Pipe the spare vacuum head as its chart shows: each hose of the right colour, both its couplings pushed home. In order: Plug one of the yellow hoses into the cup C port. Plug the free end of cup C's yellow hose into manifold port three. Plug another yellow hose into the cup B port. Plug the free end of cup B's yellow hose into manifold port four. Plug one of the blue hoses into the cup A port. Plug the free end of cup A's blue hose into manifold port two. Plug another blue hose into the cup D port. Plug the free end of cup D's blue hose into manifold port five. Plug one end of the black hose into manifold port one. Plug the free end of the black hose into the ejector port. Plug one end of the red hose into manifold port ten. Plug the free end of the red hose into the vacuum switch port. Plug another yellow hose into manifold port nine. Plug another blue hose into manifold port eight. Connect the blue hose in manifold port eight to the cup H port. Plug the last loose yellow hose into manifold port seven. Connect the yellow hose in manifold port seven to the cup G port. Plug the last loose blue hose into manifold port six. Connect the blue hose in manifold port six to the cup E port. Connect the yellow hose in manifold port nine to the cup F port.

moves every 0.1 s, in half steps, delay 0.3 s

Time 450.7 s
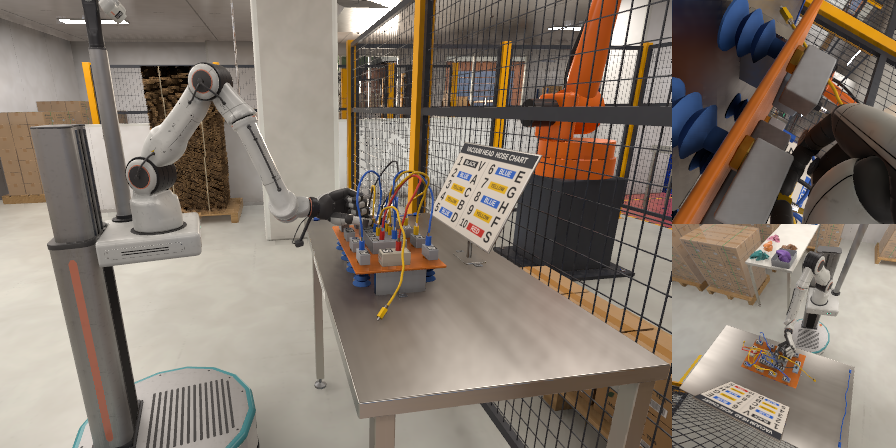C516 R531587562595517474527499596000t524552655i532579658m509565589r486561579l468559572e413481556

hold
hold
hold
hold
Rt507519490i504481488
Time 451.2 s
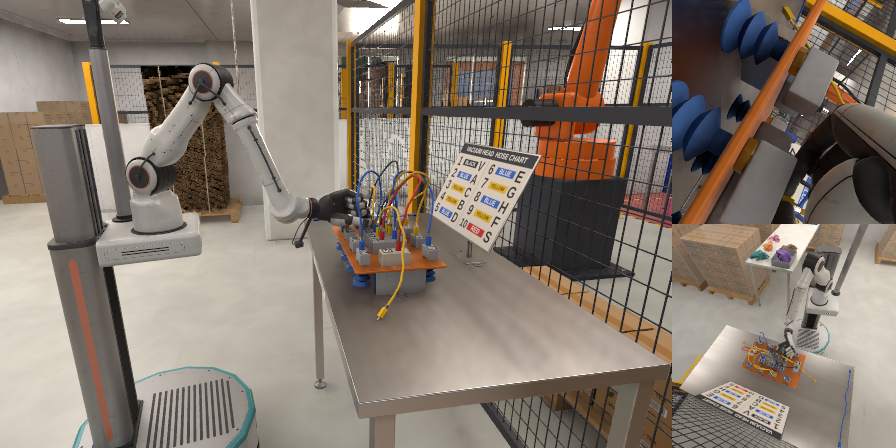C516 R530588562595518474527500596000t522552655i526579657m509564589r485561579l468559572e413481556

Rt506515492i503485491r500501499
Rt506511494i502489493
Rt505509496i501491495
Rt505508497i501492496
Rt504507497i501494497
Rt503506497
Rt503508496i501493496m500500501r500499501l501500501
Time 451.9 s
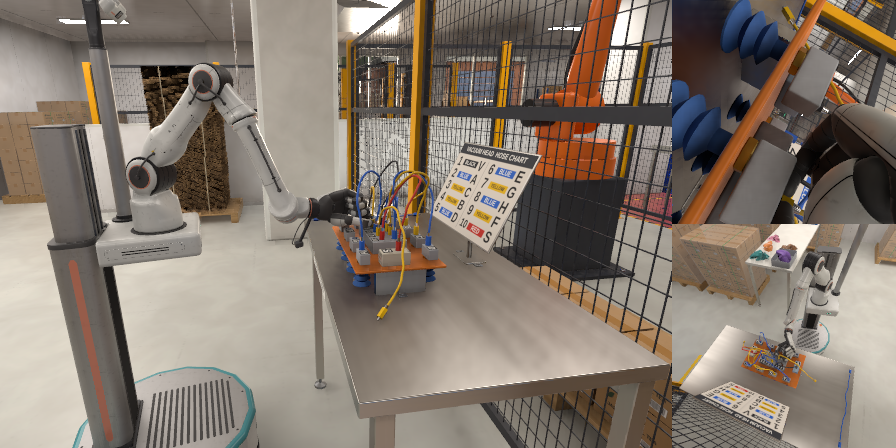C516 R530588562595518474527500596000t524551654i526578657m509564589r486562579l468559572e413481556

Rt504515493i503486492m500499503r500498502l501499502
Rt504523488i504479487r500499502
Rt505524487i505478486m500500501r499500500l501500500
Rt504524487m500501499r500501499
Rm500501498
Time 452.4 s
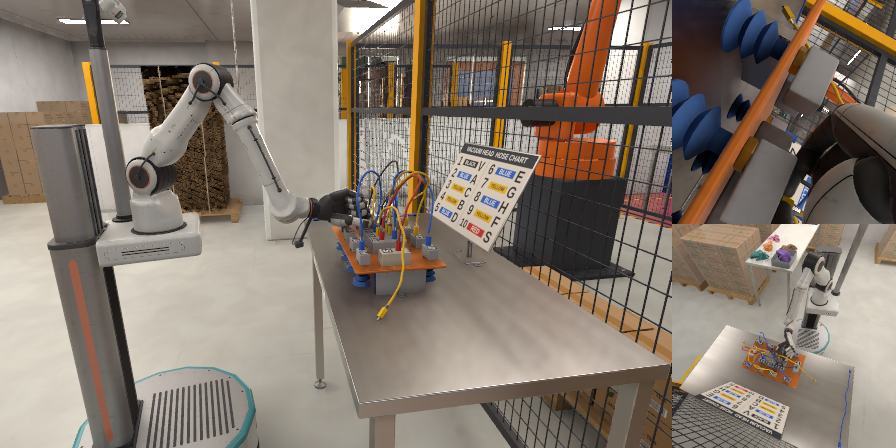C516 R531588562595518474527500596000t525551655i526578657m509563591r486560581l469559573e413481556

Rr500501499l500501499
hold
hold
R497506497
R497510495
R499514496
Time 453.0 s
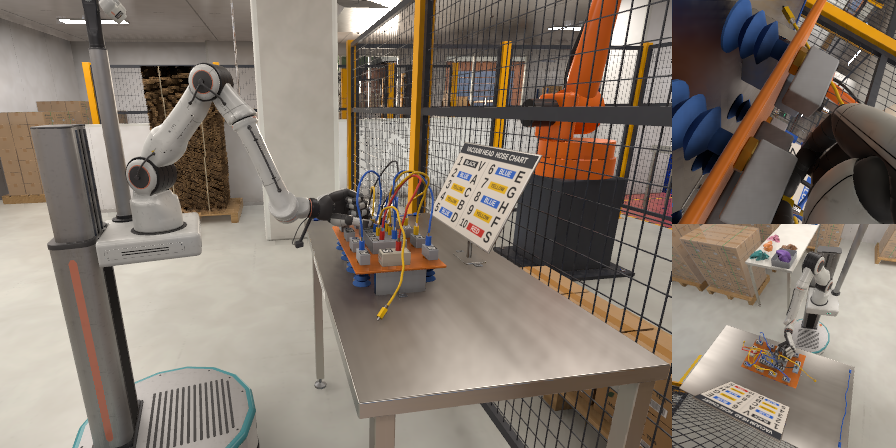C516 R531588562595518474527500596000t525551655i526578657m509564589r486561580l468560572e413481556

R503518497
R501520496
R497520495t503523488r500500499
hold
R499512496
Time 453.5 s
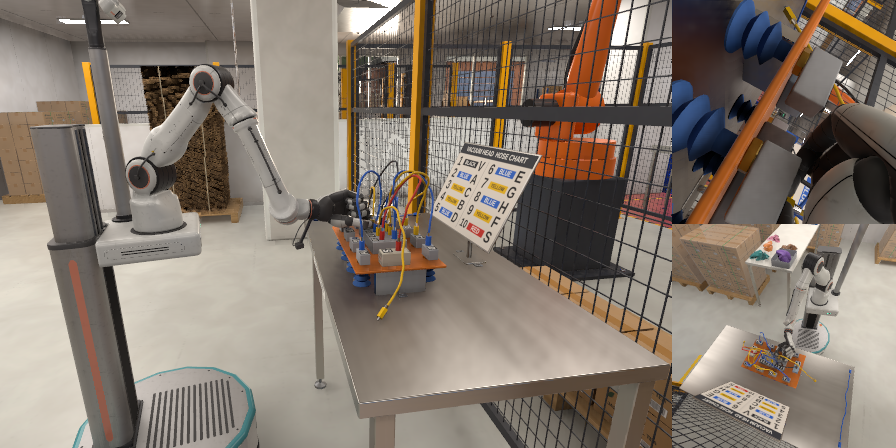C516 R531589562595518474527499596000t524551654i526578657m509564589r486561580l468560572e414482556

hold
hold
hold
R499502498
R498492499
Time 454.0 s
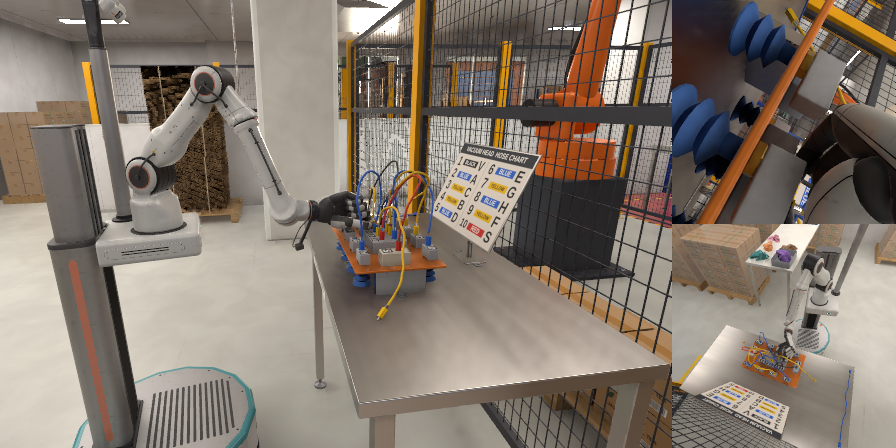C516 R531590562595517474527499596000t524552655i526579657m509564589r486561579l468560572e414483555

R500490500
hold
hold
R501498496
R502506494
R502510494
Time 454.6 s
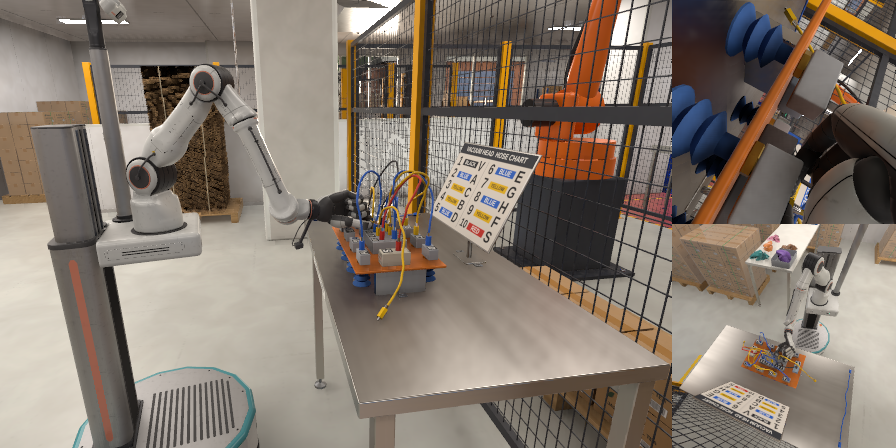C516 R530590562595519473527500596000t524551655i526578657m509564589r486561579l468560572e413482556

R504512495
R501512496
R499512496
hold
hold
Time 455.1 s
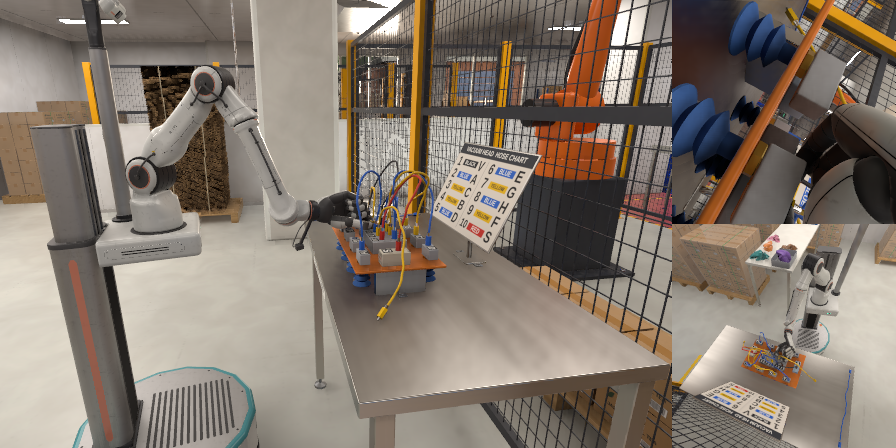C516 R531590562595517474527499596000t524552655i526579657m509564589r486561579l468560572e414483555

hold
R501504498t502512494i503488493
R498496499t501500500i500499500
R498496499t500499500i500501500
Rt499498500i499502500
Rt499498500i499502500
R498496499t499497500i499503500
R487496502t500492500i499510500m500499506r500498505l501498504
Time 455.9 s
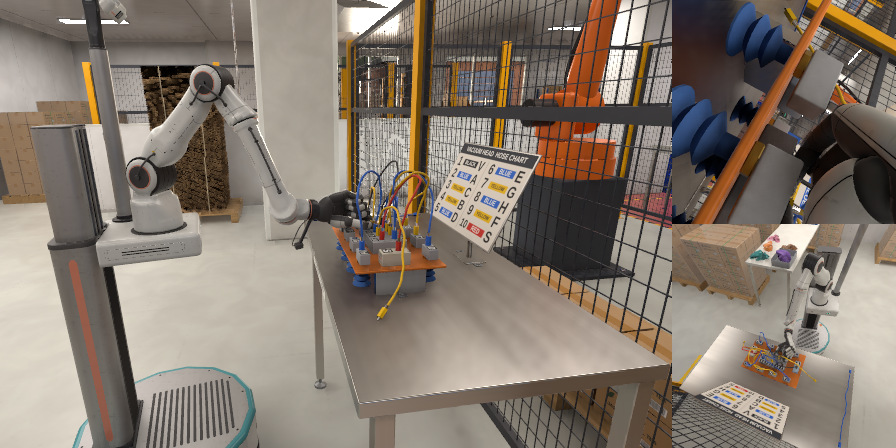C516 R530590562595518473527500596001t524550655i526580657m509564589r486561579l468560572e413482556

R473494507t500489500i498515499m500499508
R463488512500502500500t501493500i499510499m500500508r500497509l501497508
R462482516502506499500i500503500m500500508r500499506l500499505
R465476527504514499500i500499500m499499507r500500505l500500504
R467476541508524502500m499499506r500500503l501500502
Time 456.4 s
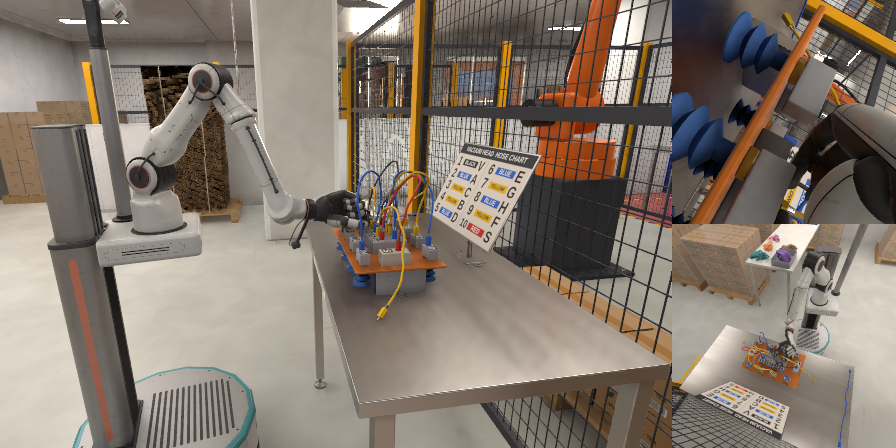C516 R526588563595518473527500596018t524540655i524594656m509563597r486559585l469557577e411480557

R466478565510532503500r500500503l501500502
R469482587513534506500l501500502
R474488603514534508500r500499502l500500502
R483494608516530509500
R494500619520530510500r500499502l501499501
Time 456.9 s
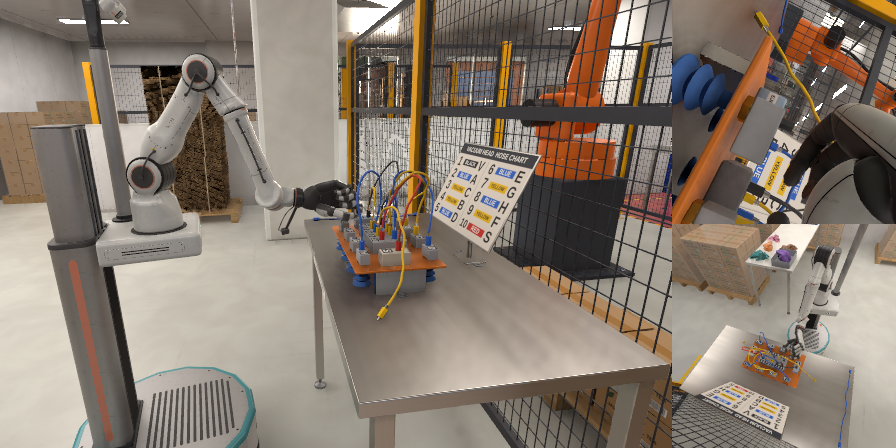C516 R517583576586523454548493587017t524539655i524594657m508562605r486558592l469556582e402472571

R506506623523532513500l501499501
R515510629527532514500
R520514625528532517500
R524518617532532520500
R529522608534532520500
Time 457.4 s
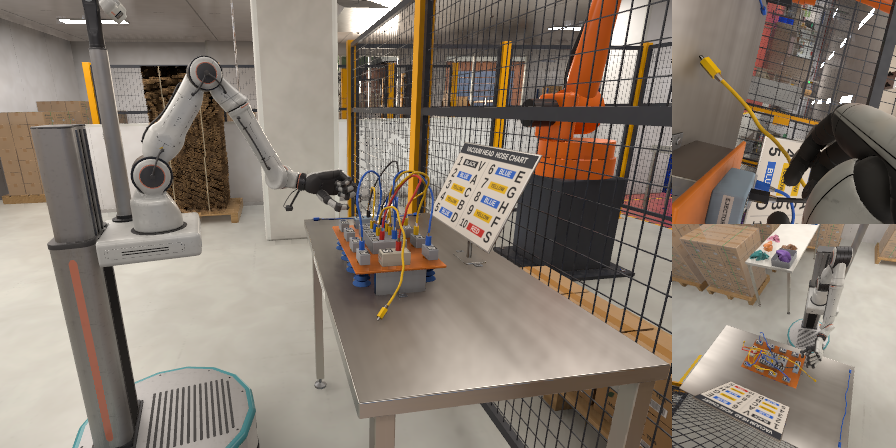C516 R516585606565542437574485566017t524540655i524594657m508562605r486557594l470555585e398474592

R531526592535534523500
R531532573535534523500
R529536550534532525500
R524536526531530523500
R519530506525526520500
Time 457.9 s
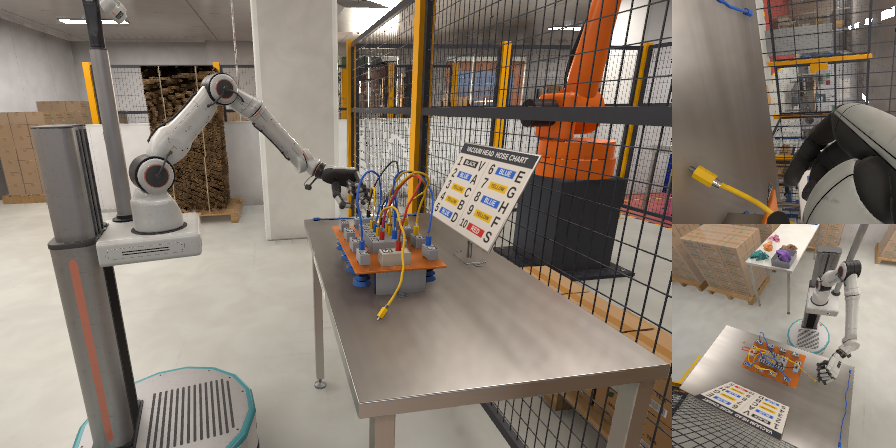C516 R521593631535569437592487537017t524540655i524594657m508562605r486557594l470555585e404484605

R511524497518518516500
R504512493510510507500
hold
hold
hold
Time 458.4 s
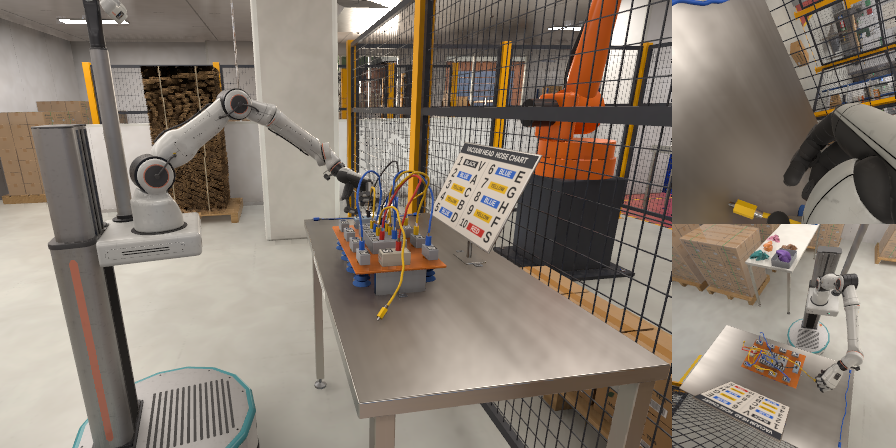C516 R525603637506586449599500511017t524540655i524594657m508562605r486557594l470555585e414496609

hold
hold
R499498496
R500498492
hold
hold
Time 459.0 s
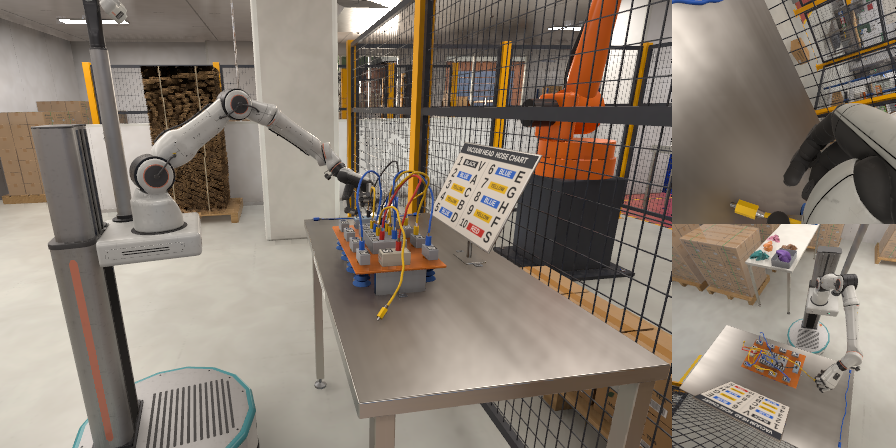C516 R525603637506586449599499511017t524540655i524594657m508562605r486557594l470555585e414496609

hold
R498508499488500499500
R498520501476502497500
R494536505466502496500
R494542498461502497500
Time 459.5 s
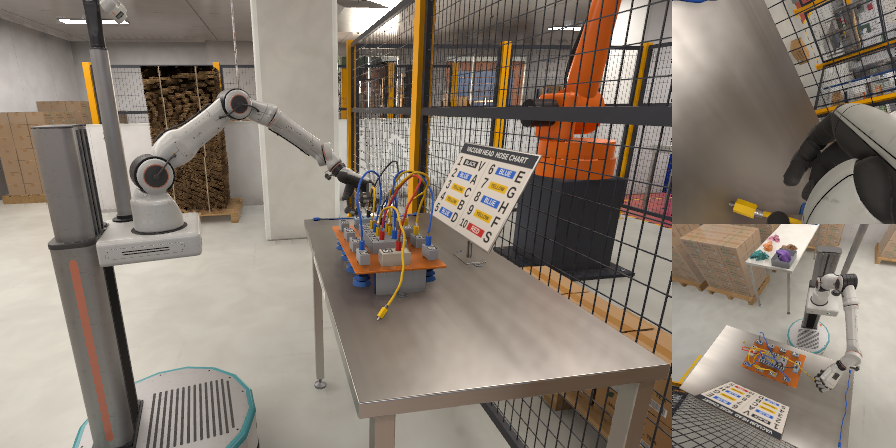C516 R525603636506584446599500511017t524540655i524594657m508562605r486557594l470555585e415497610

R495546490470502497500
R499542483480502496500
R500530479490500497500
R499520483
R499506489
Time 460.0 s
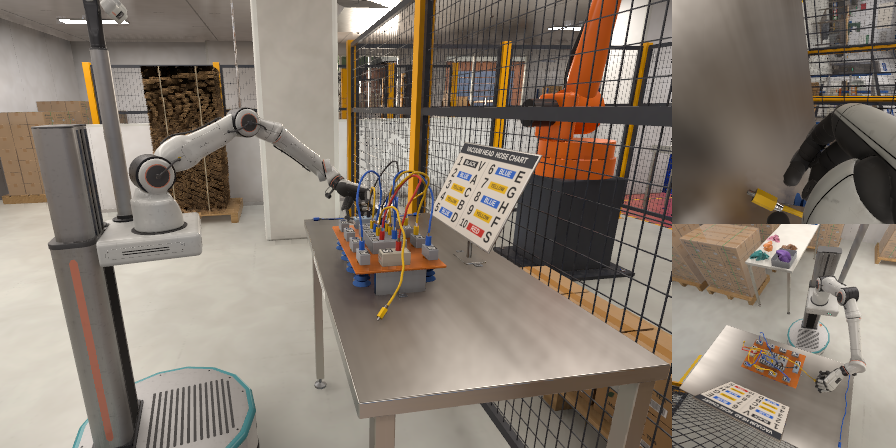C516 R524614634507566426600500509017t524540655i524594657m508562605r486557594l470555585e419513619

R499500496
R499498498
hold
Rt500503500i500497500
Rt500505500i501495500
Ri501495500
Ri501494500
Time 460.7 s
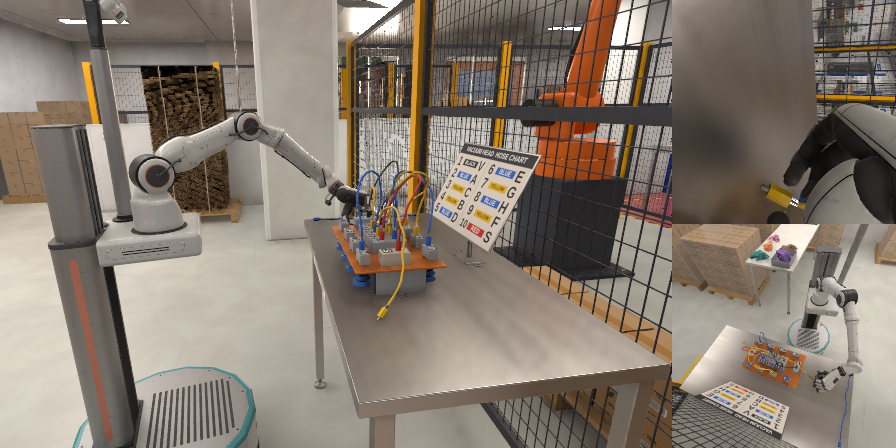C516 R524616632507565425600499509017t524540655i524594657m508562605r486557594l470555585e419514619

Rt500502500i500495500
Ri500494500
Rt500503500i500494500
Rt500503500i501494500
Rt500504500i501494499m500500501
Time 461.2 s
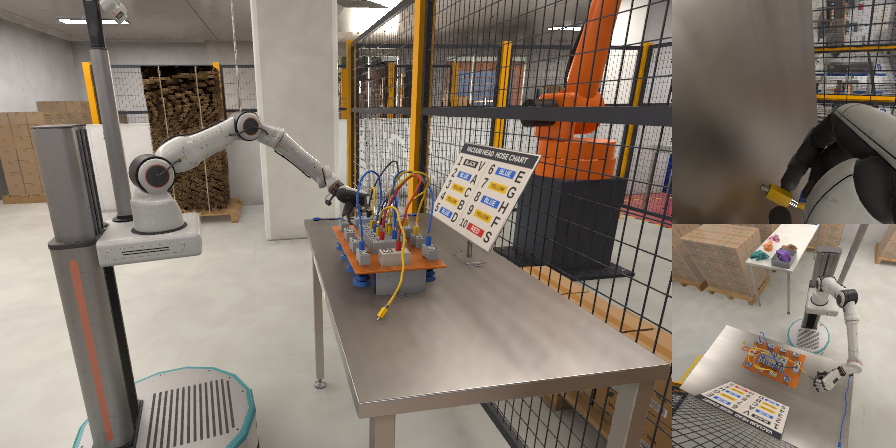C516 R524616632507565425600500509007t525546655i525586657m508562605r486557594l470555585e419514619

Rt500504500i501494499
Rt500504500i500494500
Rt500500499i500499499
Rt500502498i500497498m500500499r500500498l500500499
Rt501505497i501495496m500500496r500500496l501500496
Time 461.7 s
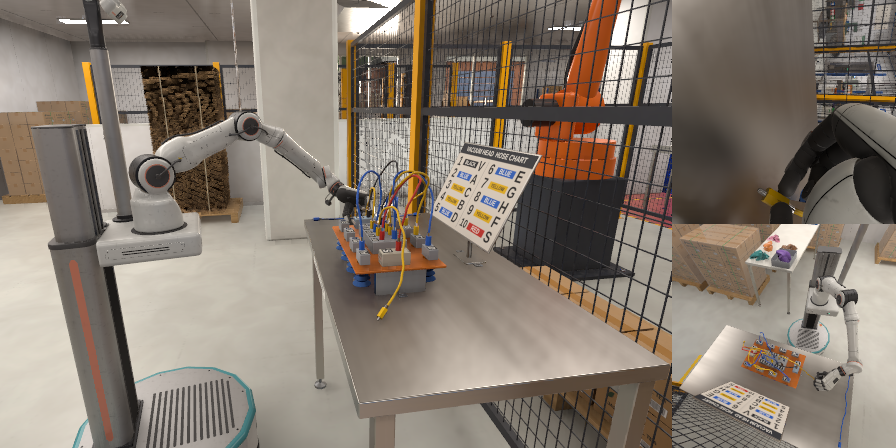C516 R524616632507565425600500509000t524549656i526579658m509561605r486557594l470555585e419514619

Rt501506497m500500495r500500496
Rm500500495r500500496l501501496
Rt501507497i501493497m500500495r500500496l501501496
Rm500500496r500500496
Rm500500496r500501496l500501497
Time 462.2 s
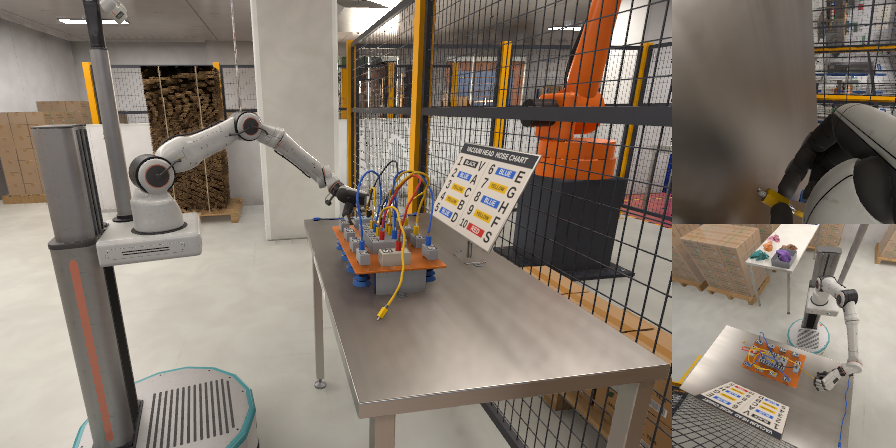C516 R524616632507565425600500509000t524549655i526579657m509562600r486557590l470556580e419514619

Rt501510496i502491495m500500496r500501496l500501497
R499492498t502517492i503485491m500501496
R498488499t503524488i505478486m500501497r499501497l500501498
R498484501t503525487i505477485m500501497r499502498l500501498
R499482504m500501497r499502498l500501498
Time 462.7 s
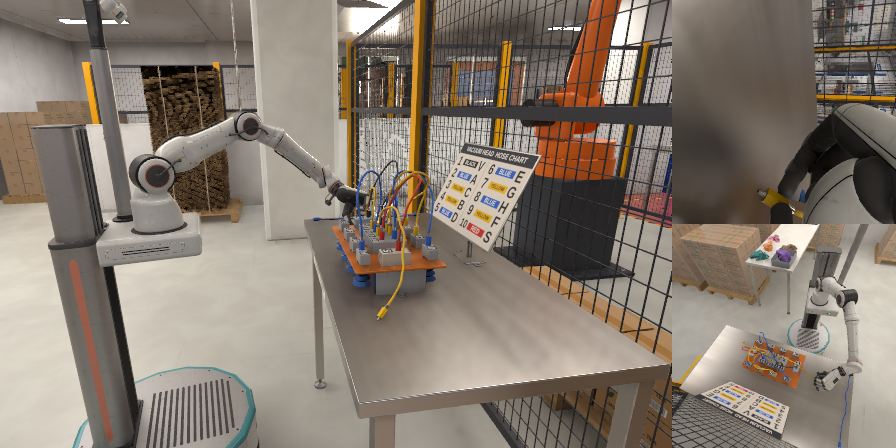C516 R524616632507565425600500509000t524549655i526579657m509562593r486558583l470557575e419514619

R497476503501496498500r500502498
R495470503501488496500t504525486r500502498l500501499
R490454499500478492500
R487438494501468488500
R480430482502458486500
